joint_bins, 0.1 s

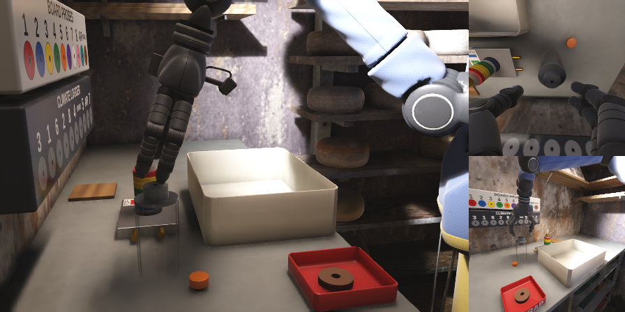R joints -14 137 15 113 -68 20 94, 672 -565 1057, 20 -27 -94, 77 63 -2, 88, tips 0 -56 177, 15 54 178, -15 54 178. Torso joints 497. Base. Camera 1162 -108 1222, -82 -52 -24, -53 85 -1

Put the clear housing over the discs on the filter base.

127 128 128 128 129 128 127 148 128 128 128 128 128 128 128 128 128 128 128 128 128
